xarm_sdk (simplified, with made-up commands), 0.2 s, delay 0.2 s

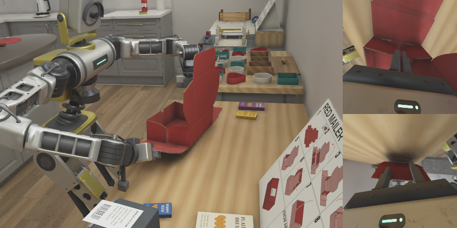R 369 -272 62, 15 84 -53, -96 0 -27, 51. L 428 114 76, 5 -15 -99, 98 -17 7, 6. Base. Camera 678 -1076 570, -25 88 -40, 97 25 -5
right.set_servo_cartesian([368.7, -272.1, 61.6, -153.1, 53.7, -67.7])
right.set_gripper_position(391)
left.set_servo_cartesian([427.8, 113.6, 75.7, 175.7, 8.2, 79.5])
left.set_gripper_position(43)
base.move(0.0, 0.0, 0.0)

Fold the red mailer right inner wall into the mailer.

right.set_servo_cartesian([367.5, -264.3, 71.1, -151.5, 48.2, -63.9])
left.set_servo_cartesian([428.1, 116.2, 68.4, 176.3, 7.7, 79.7])
left.set_gripper_position(67)
base.move(0.0, 0.1, 0.0)
